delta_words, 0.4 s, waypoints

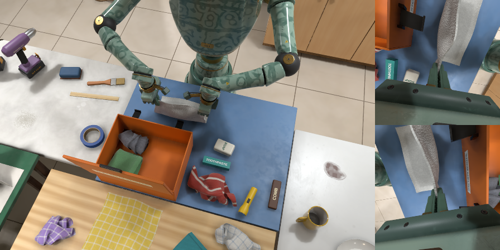R -157 1234 785, 18 98 0, -25 5 -97, 3. L 43 1231 730, -13 99 7, 26 -4 97, 3. Base. Camera 1368, -2 88 48, 100 2 0

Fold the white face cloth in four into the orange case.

R left 3 down 20 near 9 tipnear 7 tipleft 2 close 3 L left 2 down 20 near 9 tipnear 8 tipleft 2 close 3 B500500500
